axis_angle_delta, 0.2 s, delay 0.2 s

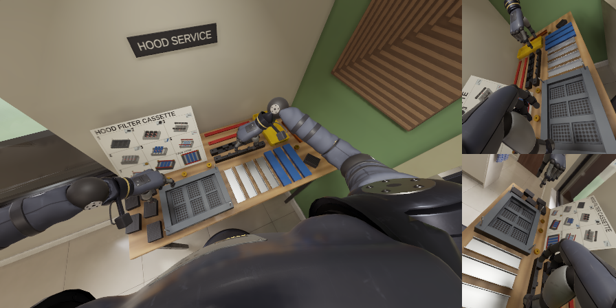R 458 -201 182, -1 0 -100, 10 100 0, 42, tips 15 8 124, 15 86 125, 6 44 74, -10 40 66, -22 39 60. L 358 155 204, 0 0 -100, -47 88 0, 40, tips 15 -9 125, 15 -85 125, 6 -44 75, -10 -40 66, -21 -39 60. Base. Head -18 58. Camera 115 -21 747, 50 -16 -85, -31 -95 0

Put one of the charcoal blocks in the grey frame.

right position: 1.7 3.1 -4.3; rotation: -0.02 -0.06 1.00 9.9; gripper: 4.1; thumb: 0.0 0.0 -0.1; index: 0.0 0.0 0.0; middle: 0.0 0.0 0.0; ring: 0.0 0.1 -0.1; little: 0.0 0.0 0.0
left position: -4.0 5.6 -7.4; rotation: -0.01 0.00 -1.00 13.1; gripper: 4.0; thumb: 0.0 0.0 0.0; index: 0.0 0.1 0.0; middle: 0.0 0.0 0.0; ring: 0.0 0.0 0.0; little: 0.0 0.0 0.0
base: 0.0 0.0 0.0
head: -0.2 -0.1
